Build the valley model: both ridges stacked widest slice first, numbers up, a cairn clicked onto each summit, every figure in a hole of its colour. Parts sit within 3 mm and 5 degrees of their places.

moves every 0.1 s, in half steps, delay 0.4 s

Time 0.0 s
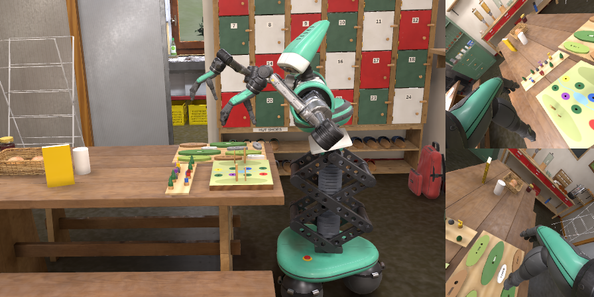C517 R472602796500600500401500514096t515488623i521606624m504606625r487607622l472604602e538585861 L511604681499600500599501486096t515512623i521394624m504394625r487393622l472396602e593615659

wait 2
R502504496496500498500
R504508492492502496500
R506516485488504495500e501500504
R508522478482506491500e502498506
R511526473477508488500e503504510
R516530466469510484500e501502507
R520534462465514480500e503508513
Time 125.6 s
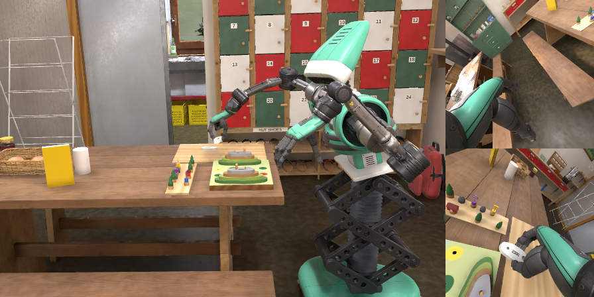C517 R490643761500600501407500538026t515525624i523567626m506567625r490543556l478542551e576582809 L549604556500600500600500503096t515512623i521394624m504394625r487393622l472396602e632613568

R540498479499558498500t503528490i498485495e469484463
R543500480499558496500e472478461
R546498480500558497500e475478461
R549500480500558497500
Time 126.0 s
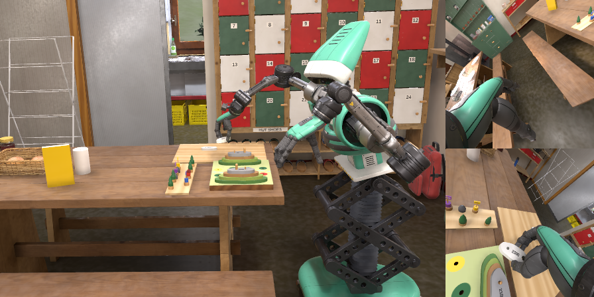C517 R497642757500600501435499576027t515525624i524567625m507567625r490543556l478542551e568577801 L549604556500600500600500503096t515512623i521394624m504394625r487393622l472396602e632613568

R546502480500554497500
R541504484499548496500
R529512488497534497500
R516520494499518498500
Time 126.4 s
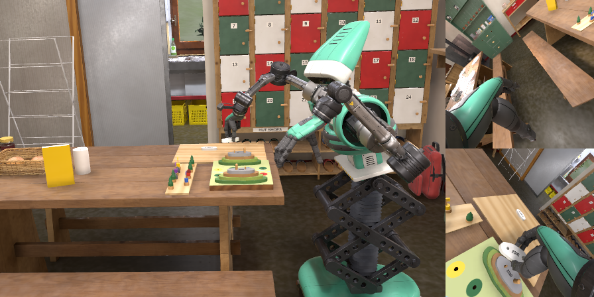C517 R507642752500600501472499596027t515525624i524567625m507567625r490543556l478542551e562574793 L549604556500600500600500503096t515512623i521394624m504394625r487393622l472396602e632613568

R507516496499508498500t503527491i498486496
hold
hold
hold
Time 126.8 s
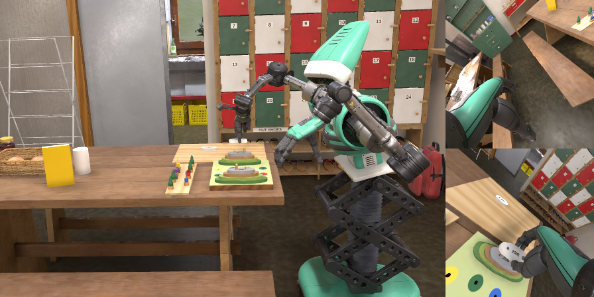C517 R513643749500600501501499600027t515525624i524567625m507567625r490543556l478542551e560575790 L549604556500600500600500503096t515512623i521394624m504394625r487393622l472396602e632613568

hold
hold
hold
R501500502
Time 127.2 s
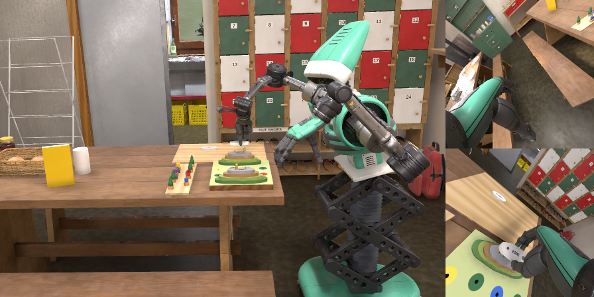C517 R514645749501600501504499600027t515525624i523567625m507567625r490543556l478542551e559575790 L549604556500600500600500503096t515512623i521394624m504394625r487393622l472396602e632613568

R501504502
R500508500
R500510500500500497500
R501510502
R501510502
R501510502
R500510500
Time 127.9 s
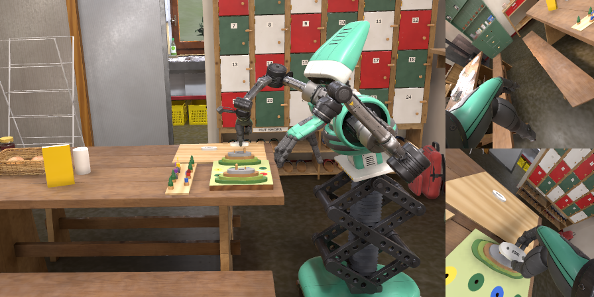C517 R514646749501600500504499600027t515525624i523567625m507567625r490543556l478542551e559576790 L549604556500600500600500503096t515512623i521394624m504394625r487393622l472396602e632613568

R500510500
R500510500
R500510500e499500498
R500510500e498496494
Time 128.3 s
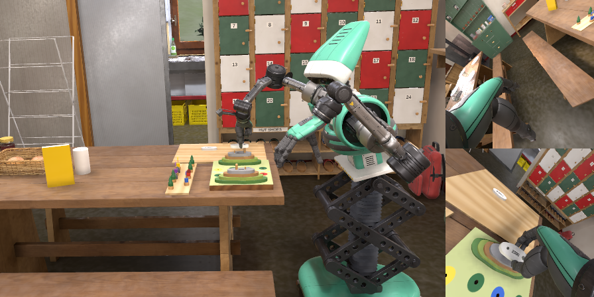C517 R515649749502600501504499600027t515525624i523567625m507567625r490543556l478542551e558577790 L549604556500600500600500503096t515512623i521394624m504394625r487393622l472396602e632613568

R500508500
R500510500
R501512502
R500510500
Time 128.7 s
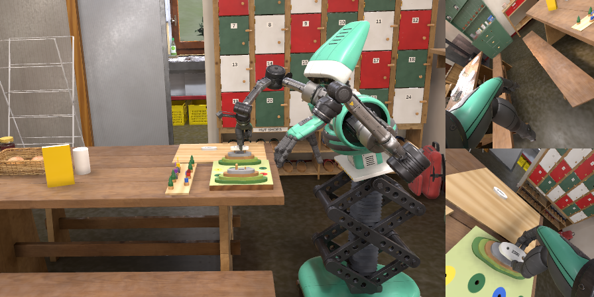C517 R514651749502600501504499600027t515525624i523567625m507567625r490543556l478542551e558578790 L549604556500600500600500503096t515512623i521394624m504394625r487393622l472396602e632613568

R500508500
R500508500
hold
R500502500
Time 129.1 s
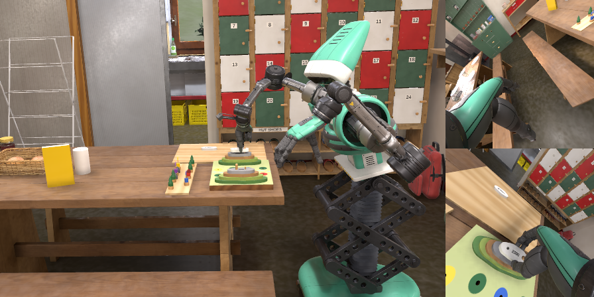C517 R514653749502600501504499600027t515525624i523567625m507567625r490543556l478542551e557578789 L549604556500600500600500503096t515512623i521394624m504394625r487393622l472396602e632613568

hold
hold
Rt502514497i499493498m499494498
Rt499500500i500499500m500499500
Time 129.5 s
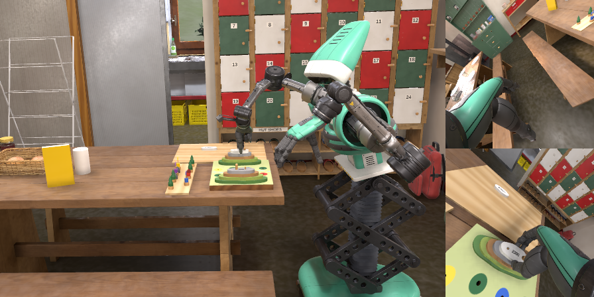C517 R514654749502600501504499600028t515525624i523567625m506567625r490543556l478542551e557579789 L549604556500600500600500503096t515512623i521394624m504394625r487393622l472396602e632613568

Rt500499500i500501500m500501500
Rt500499500i500502500m500502500
Rt500499500i500502500m500502500
Rt500498500i500503500m500503500
Rt500493500i500507500m500507500r500498503l501498502
Rt501495500i500505500m500506500r500497504l500499503
Rr500498507l501498506
Rl500500504
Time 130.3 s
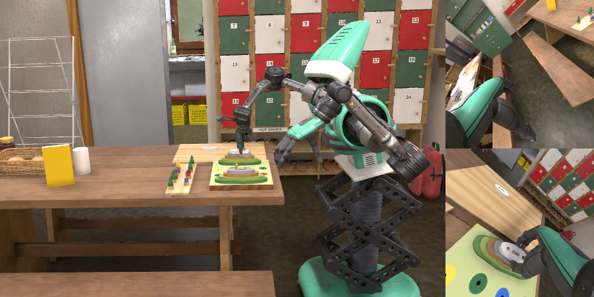C517 R514655749502600501504499600033t514522624i523570626m506570625r490543556l478542551e557579789 L549604556500600500600500503096t515512623i521394624m504394625r487393622l472396602e632613568

R501488502t500501500r500500504l500500502
R500468503r500500502l500500502
R485454526r500500502
R465448564500502500500r500500502
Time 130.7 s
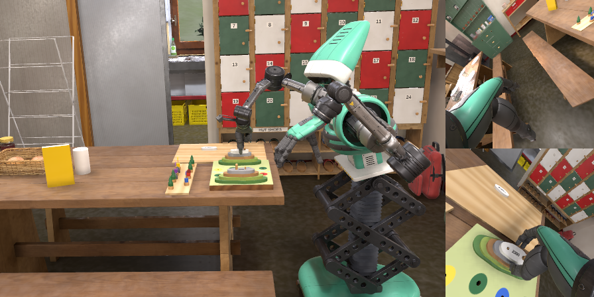C517 R514655749502600501504499600043t515517624i524575626m506576625r490540563l478540556e557579789 L549604556500600500600500503096t515512623i521394624m504394625r487393622l472396602e632613568

R449458595l501500501e536490540
R441474610
R437488615
R436496616l500499501
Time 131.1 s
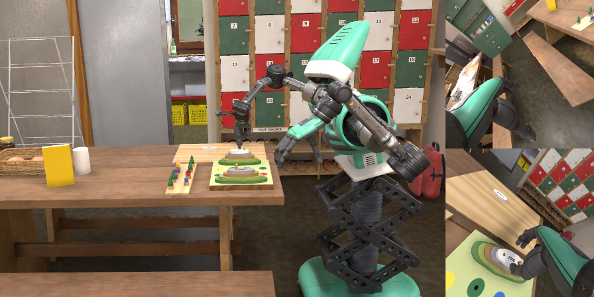C517 R511646755502600500504500600042t515518624i524575626m506576625r490540565l478540558e561577793 L549604556500600500600500503096t515512623i521394624m504394625r487393622l472396602e632613568

R436500616501502502500e509512514
R436506616e500508503
R435518615
R436532611503500503500e482538497 Le500498500
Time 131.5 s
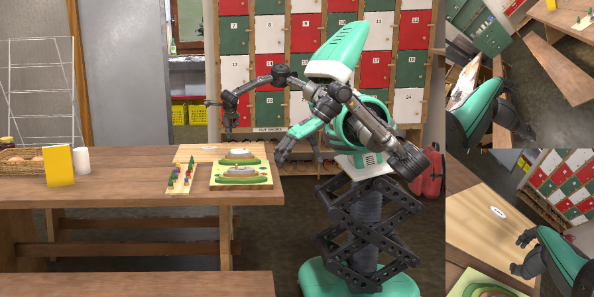C517 R498642780503600500505500600042t515518624i524575626m506576625r490540566l479539559e566578799 L549604556500600500600500503096t515512623i521394624m504394625r487393622l472396602e632613568

R443554600
R451578588
R463578562
R480562532
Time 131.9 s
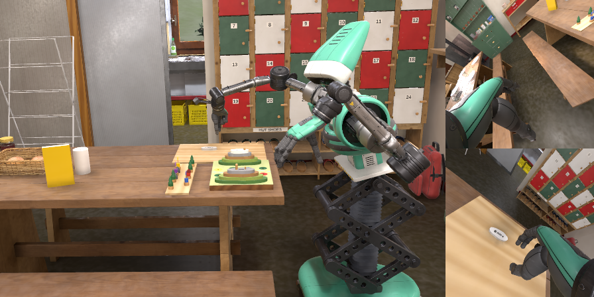C517 R484646804503600500506500600042t515518624i524575626m506576625r490540566l479539560e564583799 L549604556500600500600500503096t515512623i521394624m504394625r487393622l472396602e632613568

R492538512501500504500
hold
R500504500
hold
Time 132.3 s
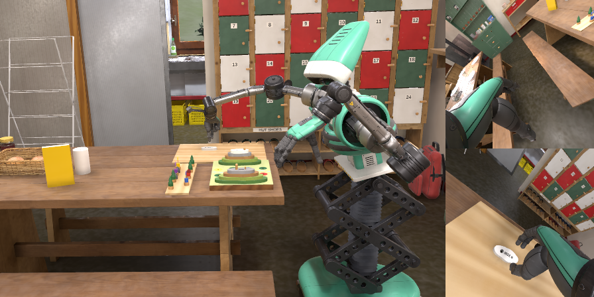C517 R477661818503600500506500600042t515518624i524575626m506576625r490540566l479539560e558592795 L549604556500600500600500503096t515512623i521394624m504394625r487393622l472396602e632613568

hold
hold
hold
hold
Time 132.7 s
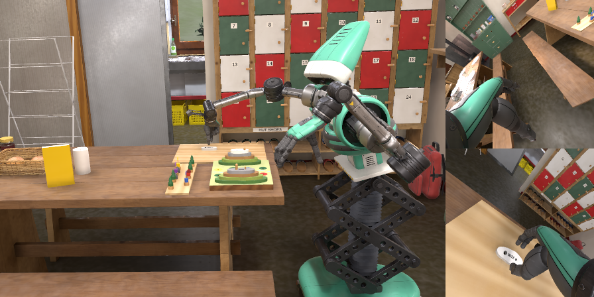C517 R477663819501600500506499600042t515518624i524575626m506576625r490540566l479539560e558594795 L549604556500600500600500503096t515512623i521394624m504394625r487393622l472396602e632613568

hold
R502508499
R502516499
R500522500
R500522500
R500520500
R500516500500502497500
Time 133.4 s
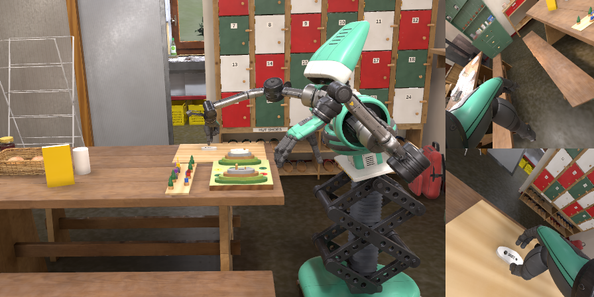C517 R477664819501600501506499600042t515518624i524575626m506576625r490540566l479539560e558594795 L549604556500600500600500503096t515512623i521394624m504394625r487393622l472396602e632613568

R500514500
R500512500500500500500
R501508502
hold
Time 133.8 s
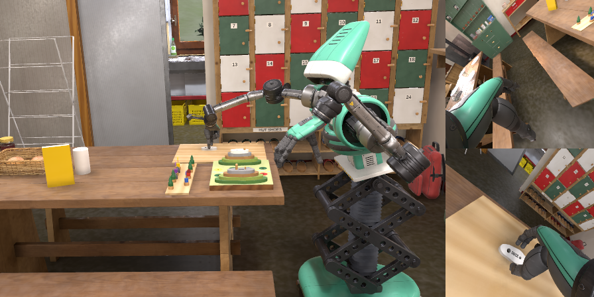C517 R477669819502600500506499600042t515518624i524575626m506576625r490540566l479539560e557597794 L549604556500600500600500503096t515512623i521394624m504394625r487393622l472396602e632613568

hold
Rt500503500i500496500m500497500
Rt500509500i500491500m500491500
Rt500502500i500499500m500497500
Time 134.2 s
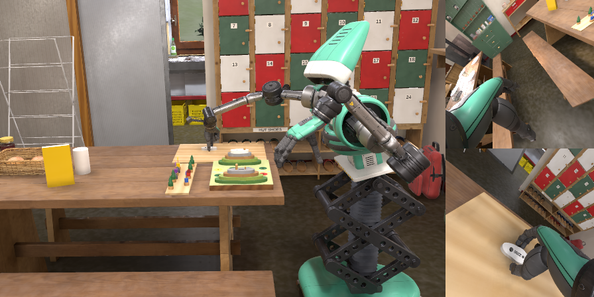C517 R477671819502600501507499600042t515518624i524575626m506576625r490540566l479539560e556598794 L549604556500600500600500503096t515512623i521394624m504394625r487393622l472396602e632613568

Rt501512498i500494499m500495499r500500499l500501499
Rt502525492i499488496m499489495r500500497l501500497
Rt504538484i498479493m499481492l501500497
R502496499t504538483i497479493m499480491r500500497l501501497
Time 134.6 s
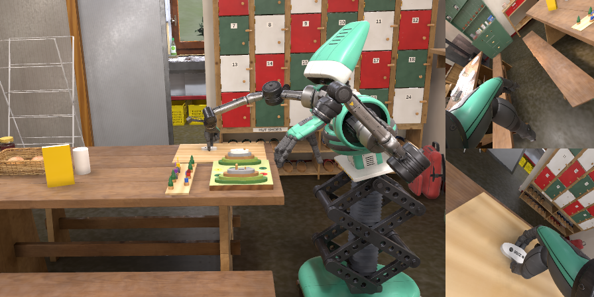C517 R477671819502600501507499600032t515523625i524570626m506570626r490540566l479539560e556598794 L549604556500600500600500503096t515512623i521394624m504394625r487393622l472396602e632613568

R502482496i497479493r500500497l501501497
R504462489m499480492
R514448457r500500497l500500498
R523440421m500480492l500500498
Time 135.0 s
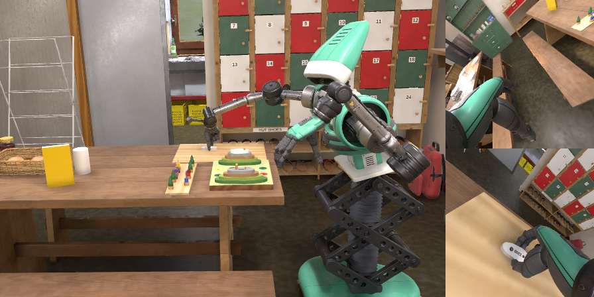C517 R477671819502600501507499600027t516527624i524568625m506570625r490540563l479539556e557597794 L549604556500600500600500503096t515512623i521394624m504394625r487393622l472396602e632613568

R530444399t504536484r500501497l500500498
R532450389
R534456385499498498500t503535485i498480494m499481493r500501498l500501498
R534460382t503534486i498481494m499482493r500501498e492468481
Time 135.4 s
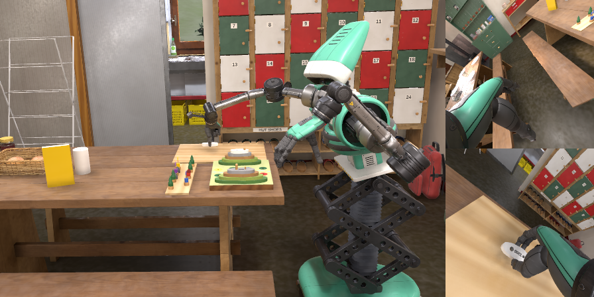C517 R479661810502600501507499600027t516527624i523569625m505569625r490540560l479540554e559592797 L549604556500600500600500503096t515512623i521394624m504394625r487393622l472396602e632613568

R534466382t503533486e484470472
R535468380t503532487i498482494m500483493r500501499l500501499e482472466
R536476378t503531488r499501499l500501500
R533476378i498483495m499483494
